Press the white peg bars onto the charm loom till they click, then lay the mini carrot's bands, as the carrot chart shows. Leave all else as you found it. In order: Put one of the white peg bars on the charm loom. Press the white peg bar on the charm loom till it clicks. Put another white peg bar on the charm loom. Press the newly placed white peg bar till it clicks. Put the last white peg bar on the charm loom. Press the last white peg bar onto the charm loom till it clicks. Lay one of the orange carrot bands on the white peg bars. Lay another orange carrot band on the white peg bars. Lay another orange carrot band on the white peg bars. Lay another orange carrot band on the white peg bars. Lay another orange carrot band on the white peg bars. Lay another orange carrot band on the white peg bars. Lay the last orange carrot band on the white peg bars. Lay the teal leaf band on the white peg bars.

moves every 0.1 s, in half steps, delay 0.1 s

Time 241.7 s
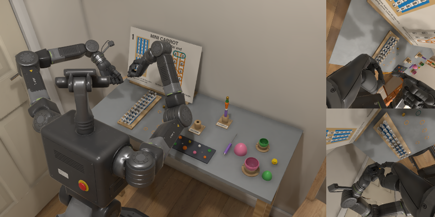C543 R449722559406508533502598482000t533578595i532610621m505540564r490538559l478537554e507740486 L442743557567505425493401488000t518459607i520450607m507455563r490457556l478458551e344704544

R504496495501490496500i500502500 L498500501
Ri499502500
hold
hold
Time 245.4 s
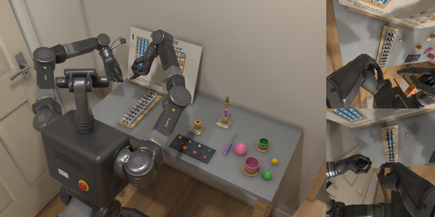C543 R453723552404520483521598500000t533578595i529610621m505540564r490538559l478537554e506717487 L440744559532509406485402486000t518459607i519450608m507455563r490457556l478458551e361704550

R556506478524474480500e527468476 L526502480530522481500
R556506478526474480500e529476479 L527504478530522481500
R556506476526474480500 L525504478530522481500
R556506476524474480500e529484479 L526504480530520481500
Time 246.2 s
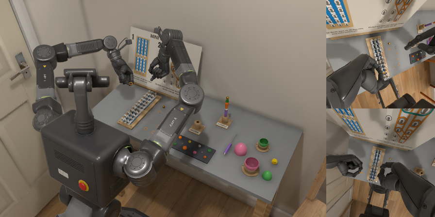C543 R476727544424554464538582543000t533578595i529610621m505540564r490538559l478537554e520707477 L450747552511541410454422459000t518459607i519450608m507455563r490457556l478458551e362701549

R554508478524476480500 L525502478528520481500
R552508477524476480500 L523502477530520481500
R548510476526474480500 L523504477531520479500
R544512477524474482500 L525504478530520481500
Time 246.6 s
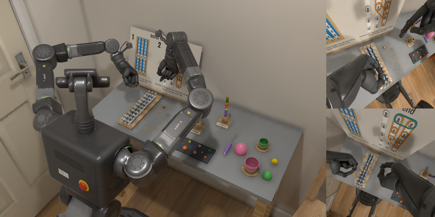C543 R487730539439569462539568562000t533578595i529610621m505540564r490538559l478537554e527706471 L454749549504558418438438453000t518459607i519450608m507455563r490457556l478458551e362700549

R538518482526474480500 L525506476530520481500
R536522483524474480500 L528508475530522481500
R531526484524474480500 L528514473528522481500
R530528483524474482500e534514460 L531518469528522481500
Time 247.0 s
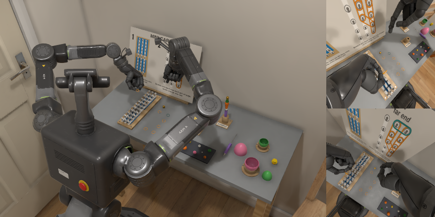C543 R496735536456583465534551579000t533578595i529610621m505540564r490538559l478537554e535708464 L459752545502573431424457452000t518459607i519450608m507455563r490457556l478458551e363699549

R525530484526474482500e533522462 L534524466528520481500
R525528484526476482500e531528463 L539528465531520479500
R525528484526474482500 L542532462531520479500
R526530482524474480500 L542536460528520481500
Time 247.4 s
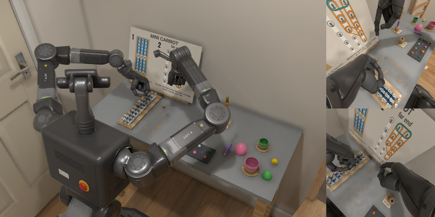C543 R502741534472593474524532592000t533578595i529610621m505540564r490538559l478537554e541712456 L467757539503585447412477457000t518459607i519450608m507455563r490457556l478458551e365699549

R526532482524474480500 L542538460528520481500
R526530482524476482500 L539542463528520481500e538500504
R527530485524476482500 L529550469523516486500e536506506
R525528484524476482500 L519560478515510490500
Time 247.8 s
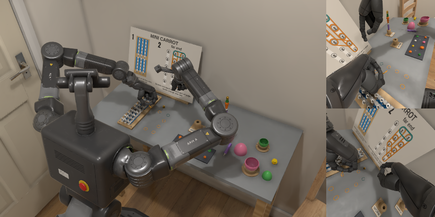C543 R508748531488598487510514598000t533578595i529610621m505540564r490538559l478537554e547718448 L475766533508593463405496468000t518459607i519450608m507455563r490457556l478458551e372698550

R520526487521478485500 L509560490
R516520488516484488500 L503554497502502499500
R508510494510490493500 L500534500
hold
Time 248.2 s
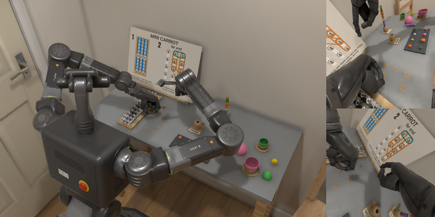C543 R512753530500600499497501600000t533578595i529610621m505540564r490538559l478537554e551722439 L477778531510594467404500471000t518459607i519450608m507455563r490457556l478458551e378700551

R499498498 L498498499501500498500
hold
hold
R498498499 L499498498
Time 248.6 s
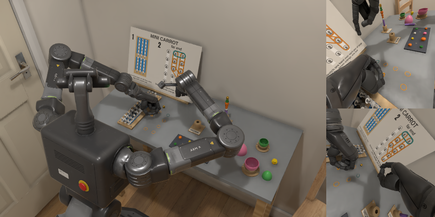C543 R512754530500600500496500600000t533578595i529610621m505540564r490538559l478537554e551723438 L477778531510594467404500471000t518459607i519450608m507455563r490457556l478458551e378701551

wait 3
Rt500498502i499499500
Rt499484516i496499501m500500502
Rt494458529i491498502m500501505r500500501l501501501
Rt489432528i491497502m501502507r500502505
Rt486426514i492496502m501501506r500501505l501501504
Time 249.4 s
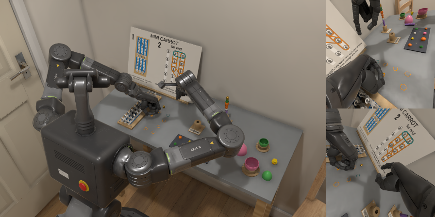C543 R512754530500600500496500600006t530554616i523610623m505541567r490538559l478537555e551723438 L477778531510594467404500471000t518459607i519450608m507455563r490457556l478458551e378701551

Rt487449502i494497501m501502505
Rt492473496m500502504
Rt496489497r500501501
Rr500501501l501501501
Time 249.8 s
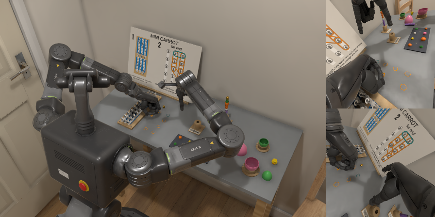C543 R512754530500600500496500600068t516492624i515606624m506543573r490539564l478538558e551723438 L477778531510594467404500471000t518459607i519450608m507455563r490457556l478458551e378701551

Rt500508501i500495502r500502502l500501501 L499504498
Rt500515501i500489502 L499514498
Rt500515498i500488501 L499522498
Rt500511493i500487497 L498524499
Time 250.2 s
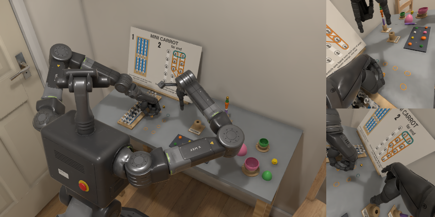C543 R512754530500600500496500600056t515500625i515598626m506544574r490540566l478539559e551723438 L477780531510594467404500471000t518459607i519450608m507455563r490457556l478458551e379701551

Rt500511486i500489491 L498518499
Rt500510485i500488484 L498510499
Rt501511488i501489485
Rt501513494i501490491
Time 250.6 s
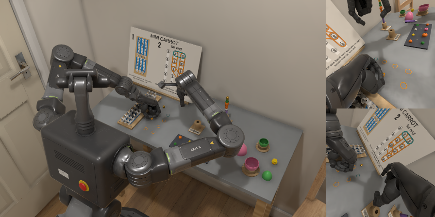C543 R512754530500600500496500600034t516514610i515581613m506544574r490541566l478539559e551723438 L477784531510594467404500471000t518459607i519450608m507455563r490457556l478458551e380703552

Ri501490497
Rt501511500i501489500
Ri502488500
Ri501495500 Lt501493495i502505495m500500502r500501502l500500501
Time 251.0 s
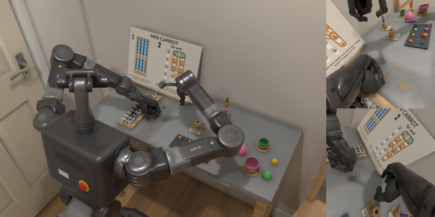C543 R512754530500600500496500600014t517527607i517568608m506544574r490541566l478539559e551723438 L477784531510594467404500471000t518459607i519450608m507455563r490457556l478458551e380703552

Ri501495500 Lt500503500i499494499m500501507r500501504l501502505
Rt500499500i500498500 Lt499510501i498487500r500502508l500501505
Rt500498498i501494498m500500499r500500499l501500499 Lt499512502i497486501m499500506r500501505l500501504
Rt500499500i500498500m500499500r500499500l501500500 Lm499500503
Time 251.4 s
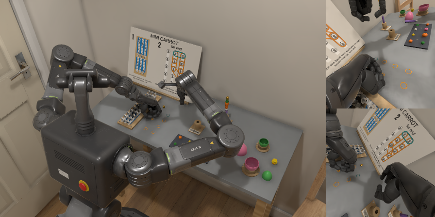C543 R512754530500600500496500600008t517530607i518562608m506544574r490541566l478539559e551723438 L477784531510594467404500471000t518464607i518442607m507456569r490459562l478460556e380703552

Rt500502500i500499500m500499500 Lt500503499i499497500r500500502l500500502
Rt500505499i500497499m500500499r500500499l500500499 Lm500500502
Rt500502500i499501500m500501500r500501500l500500501 Li500501500m500500502r500500502
Rt500502499i500499499 Lr500500502l501500501
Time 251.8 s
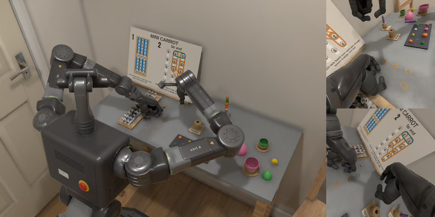C543 R512754530500600500496500600004t517532606i518559607m506543573r490540566l479539559e551723438 L477784531510594467404500471009t517470606i518436608m506456572r490459564l478460558e380703552

Rt500501501i499502501m500500501r500500501l500500501 Lm500500502
Ri500501500 L499496498
Ll500501501
Lm500500501
L499492498
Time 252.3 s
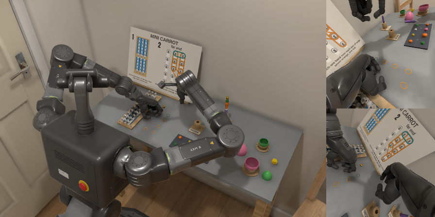C543 R512754530500600500496500600004t517533607i518561607m506543574r490540566l479539560e551723438 L477783531510594467404500471009t517470606i518436608m506456574r490459566l478460559e380703552

L499484498
L499474498
L499470498l501500500
L498470499
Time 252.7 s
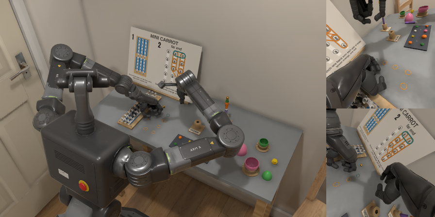C543 R512754530500600500496500600004t517533607i518561607m506543574r490540566l479539560e551723438 L477781531510594467404500471009t517470606i518436608m506456574r490459566l478461559e379702551

L498480499
hold
hold
hold
